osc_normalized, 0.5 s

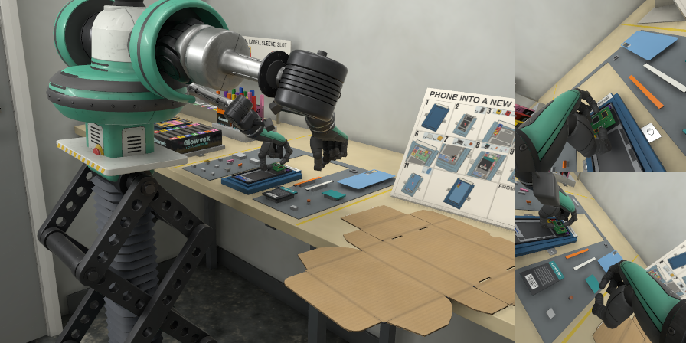R 389 -232 95, 1 0 -100, 90 43 1, 2, tips 17 34 107, 18 60 108, 6 43 75, -10 40 66, -21 39 60. L 444 5 29, 9 1 -100, -100 -1 -9, 19, tips 17 -23 107, 17 -70 108, 6 -44 64, -10 -42 57, -22 -41 52. Base. Camera -534 -1125 522, 59 74 -32, 78 -63 -1

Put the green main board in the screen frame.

[0.000, 0.000, 0.000, 0.000, 0.000, 0.000, 0.94, 0.000, 0.000, 0.000, 0.000, 0.000, 0.000, 0.000, 0.000, 0.000, 0.000, 0.000, 0.000, 0.000, 0.000, 0.000, -0.001, -0.017, -0.014, 0.000, 0.000, 0.000, 0.93, 0.000, 0.000, 0.000, 0.000, 0.000, 0.000, 0.000, 0.000, 0.000, 0.000, 0.000, 0.000, 0.000, 0.000, 0.000, 0.000, 0.000, 0.000]
